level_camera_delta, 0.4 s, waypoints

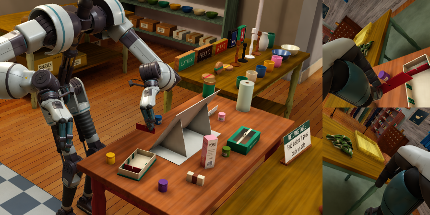R -301 785 1241, 8 94 -33, 49 -33 -81, 30, tips 21 23 153, 22 93 155, 8 54 93. L 9 857 1546, 24 94 -24, 12 21 97, 0, tips 20 -51 152, 25 -67 154, 9 -55 79. Base. Camera 1039, 3 44 90, 100 -6 0

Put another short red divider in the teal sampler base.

R500500500500500500501t500499500i500500500m500500500 L475537444508511492500t503488496i502512496m500500500 B500500500
